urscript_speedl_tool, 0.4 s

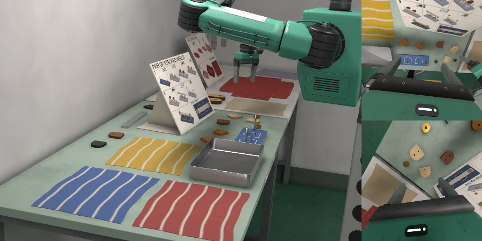R 306 437 2340, -1 100 -1, -79 -1 -61, 89. L 164 264 2106, 0 100 0, 38 0 92, 110. Base. Camera 614, 2 26 96, 100 -6 0

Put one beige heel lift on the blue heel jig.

speedl(in_tool([-0.026, 0.017, 0.171, 0.00, 0.01, 0.00]), a=5) # right
rq_move(75) # right
speedl(in_tool([0.040, -0.186, 0.041, 0.00, 0.00, 0.00]), a=5) # left
rq_move(0) # left
set_base([0.000, 0.000, 0.000])
